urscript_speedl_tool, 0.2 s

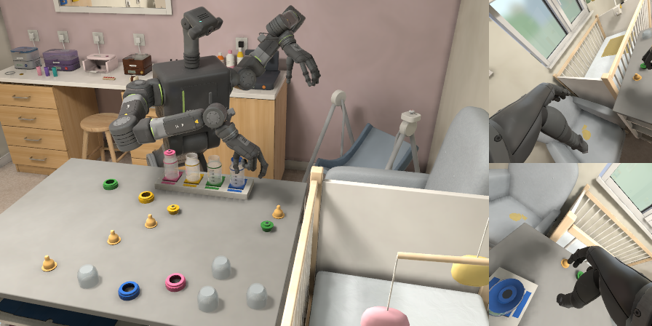R 3 713 1262, 0 100 0, 96 0 -29, 67, tips 15 6 124, 24 87 126, 6 87 125, -10 40 66, -22 39 59. L 192 503 1554, 11 98 -14, -61 17 77, 96, tips 15 12 123, 21 -106 124, 4 -106 125, -13 -107 122, -28 -104 102. Base. Camera 848, -1 47 88, 100 2 0

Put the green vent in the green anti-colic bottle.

speedl(in_tool([-0.169, 0.142, 0.122, -0.02, 0.02, 0.14]), a=5) # right
rq_move(78) # right
set_thumb([0.000, 0.000, 0.000]) # right
set_index([0.000, 0.000, 0.000]) # right
set_middle([0.000, 0.000, 0.000]) # right
set_ring([0.000, 0.000, 0.000]) # right
set_little([0.000, 0.000, 0.000]) # right
speedl(in_tool([0.000, 0.000, 0.000, 0.00, 0.00, 0.00]), a=5) # left
rq_move(0) # left
set_thumb([0.000, 0.000, 0.000]) # left
set_index([0.000, 0.000, 0.000]) # left
set_middle([0.000, 0.000, 0.000]) # left
set_ring([0.000, 0.000, 0.000]) # left
set_little([0.000, 0.000, 0.000]) # left
set_base([0.000, 0.000, 0.00])
